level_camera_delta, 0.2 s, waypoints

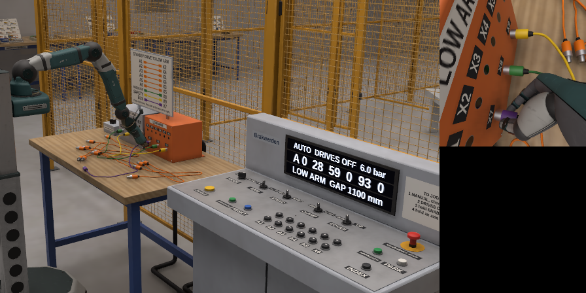R -384 908 3159, 26 54 80, 38 70 -60, 5, tips 16 33 124, 15 61 125, 7 45 62. Base. Camera 1824, 0 28 96, 100 -2 0

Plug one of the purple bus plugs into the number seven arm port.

R500500500500500500501t500498500i500502500m500500500 B500500500
